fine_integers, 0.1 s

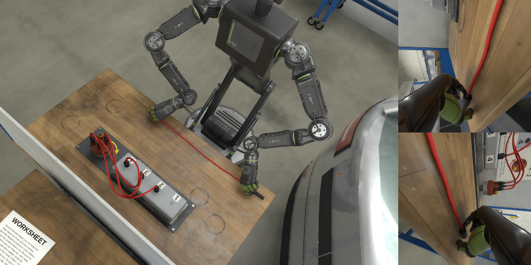R 441 -202 13, 0 -70 -71, 100 2 -1, 20, tips 15 22 124, 15 71 125, 7 43 74, -10 40 66, -21 39 60. L 439 411 15, -1 71 -70, -100 -1 0, 23, tips 15 -20 124, 15 -73 126, 6 -44 74, -10 -40 66, -21 -39 59. Base. Camera 1089 399 1369, -45 -23 -86, -63 77 12
44092,-20157,1347,17483,17846,-7274,2007,1472,2233,12409,1501,7136,12537,658,4344,7385,-968,3989,6572,-2142,3883,5971,43933,41087,1502,-17700,17477,7350,2322,1498,-2033,12428,1528,-7342,12564,609,-4368,7400,-983,-4019,6606,-2102,-3927,5930,0,0,0

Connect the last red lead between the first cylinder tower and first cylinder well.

44109,-20136,1406,17477,17850,-7261,1423,1472,2633,12409,1501,6636,12537,574,4343,7381,-971,3981,6571,-2140,3884,5956,43939,41116,1543,-17697,17476,7346,1508,1498,-2633,12428,1528,-6742,12564,575,-4350,7334,-988,-4013,6550,-2157,-3928,5939,-12,6,2
